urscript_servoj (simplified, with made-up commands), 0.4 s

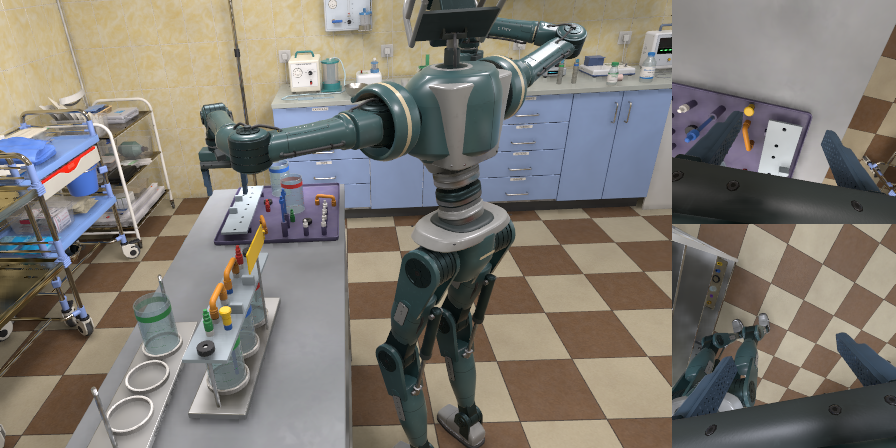R joints 30 108 -8 125 -63 99 -149, 281 -386 340, 0 0 -100, 0 -100 0, 110. L joints 89 83 -88 99 -90 91 -23, 403 469 200, 1 0 -100, 63 78 0, 88. Torso joints 486. Base. Camera -787 995 731, 71 -53 -46, -62 -78 -5
right: servoj([0.5250, 1.8923, -0.1411, 2.1889, -1.1056, 1.7233, -2.5954])
right: rq_move(0)
left: servoj([1.5592, 1.4463, -1.5372, 1.7301, -1.5706, 1.5880, -0.4001])
left: rq_move(52)
set_torso([0.486])
set_base([0.000, 0.000, 0.0000])

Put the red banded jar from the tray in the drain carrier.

right: servoj([0.5260, 1.8923, -0.1423, 2.1889, -1.1055, 1.7231, -2.5955])
left: servoj([1.6165, 1.2111, -1.6235, 1.7410, -1.5583, 1.5552, -0.1543])
set_base([0.000, 0.000, -0.0002])
